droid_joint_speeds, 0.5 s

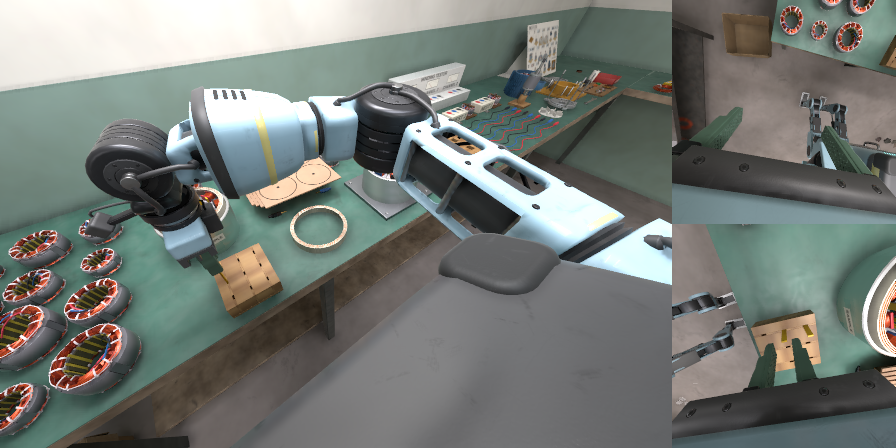R joints 124 11 -90 88 -86 90 -12, 503 5 116, 0 1 -100, 100 -3 0, 23. L joints 53 127 14 104 137 -114 21, 279 432 434, 0 0 -100, 0 -100 0, 110. Torso joints 365. Base. Head -36 48. Camera 193 -46 464, 54 -39 -74, -59 -81 0

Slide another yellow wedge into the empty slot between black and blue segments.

[-0.06, 0.00, -0.04, 0.01, -0.06, -0.06, 0.00, 0.79, 0.00, 0.00, 0.00, 0.00, 0.00, 0.00, 0.00, 0.00, 0.000, 0.000, 0.000, 0.000, 0.00, 0.00]
